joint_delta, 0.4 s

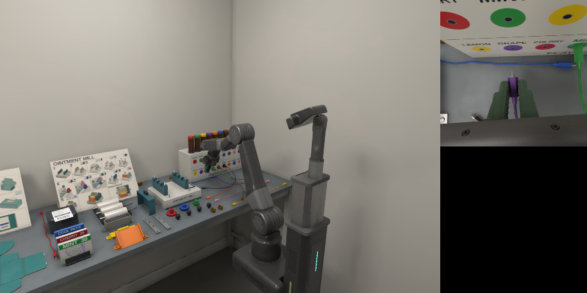R joints 4 35 69 5 50 -10, 699 -92 90, 45 4 -89, 7 -100 -1, 12. Torso joints 319. Base. Camera -720 867 732, 77 -58 -27, -60 -80 -1

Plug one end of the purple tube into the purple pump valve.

R493515514476466549488
